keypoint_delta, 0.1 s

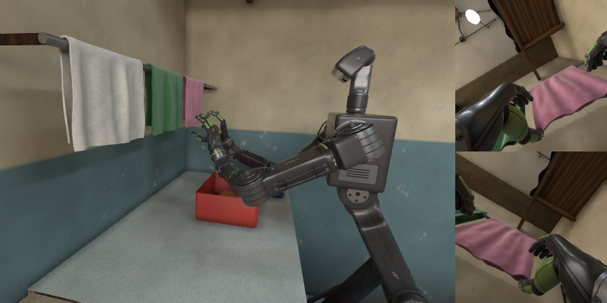R -102 89 1170, -93 -37 -1, 37 -93 -8, 60, tips 15 10 124, 21 84 125, 4 84 125, -13 85 122, -27 87 109. L -126 98 981, -86 -37 36, -36 93 8, 60, tips 15 -9 124, 21 -84 126, 4 -85 126, -12 -85 122, -28 -87 109. Base. Camera 487, 1 21 98, 100 -4 0

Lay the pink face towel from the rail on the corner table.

R497500501501495500498503501t500500500i500500500r500500500 L498501501501498500502499499t500500500i500500500m500500500r500500500l500500500 B500500500
